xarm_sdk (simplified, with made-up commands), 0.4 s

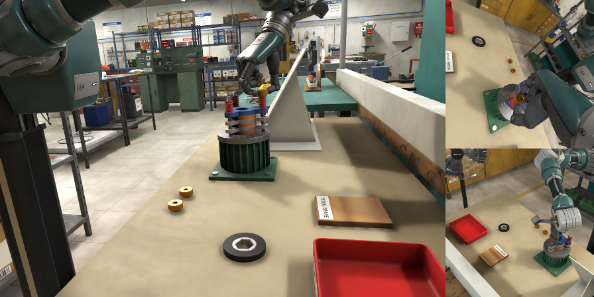R 529 -60 170, 0 0 -100, -80 -60 0, 14, tips 17 26 106, 17 67 108, 6 43 74, -10 40 66, -22 39 60. Base. Camera 484 -772 264, -6 96 -28, 100 5 -7
arm.set_servo_cartesian([529.0, -60.2, 169.8, 179.8, 0.1, -52.8])
arm.set_gripper_position(124)
arm.move_thumb(16.8, 25.9, 106.4)
arm.move_index(17.3, 66.7, 107.5)
arm.move_middle(6.2, 43.2, 73.8)
arm.move_ring(-9.8, 39.9, 65.6)
arm.move_little(-21.7, 38.9, 59.9)
base.move(0.0, 0.0, 0.0)

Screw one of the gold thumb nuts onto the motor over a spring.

arm.set_servo_cartesian([529.8, -61.0, 169.5, 179.6, -0.2, -52.5])
arm.set_gripper_position(0)
arm.move_thumb(19.2, 49.6, 94.7)
arm.move_index(22.0, 43.7, 93.9)
arm.move_middle(6.2, 43.2, 70.7)
arm.move_ring(-9.8, 39.9, 62.6)
arm.move_little(-20.7, 38.8, 57.9)
base.move(0.1, -0.1, 0.0)
